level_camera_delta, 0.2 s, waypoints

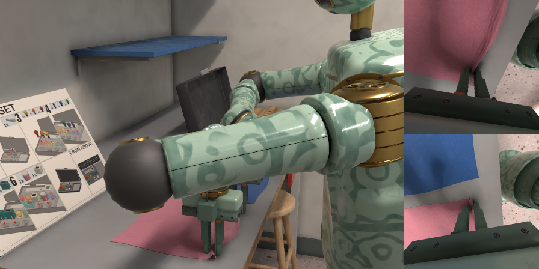R 83 456 965, 0 100 1, 95 0 -31, 12. L 16 456 782, 0 100 -1, 95 0 -32, 13. Base. Camera 469, 0 27 96, 100 1 0

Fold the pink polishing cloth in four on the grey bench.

R497501501500500500498 L497501501500500500499 B500500500
